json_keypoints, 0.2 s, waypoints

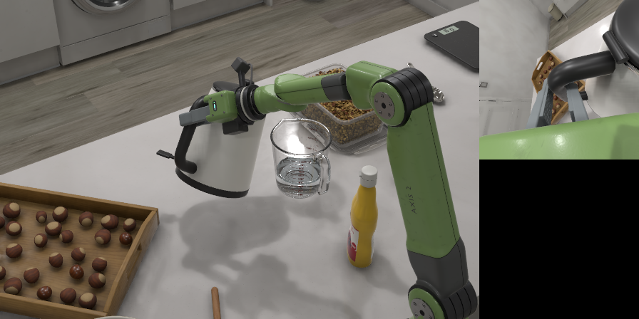R 558 76 266, 77 42 -49, 12 -84 -53, 22. Camera -441 752 1141, 61 -49 -63, -63 -78 -1
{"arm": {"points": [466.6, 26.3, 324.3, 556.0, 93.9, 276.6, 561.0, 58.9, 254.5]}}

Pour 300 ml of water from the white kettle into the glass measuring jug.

{"arm": {"points": [499.2, 44.8, 316.3, 588.0, 100.3, 256.9, 591.7, 82.3, 249.0]}}
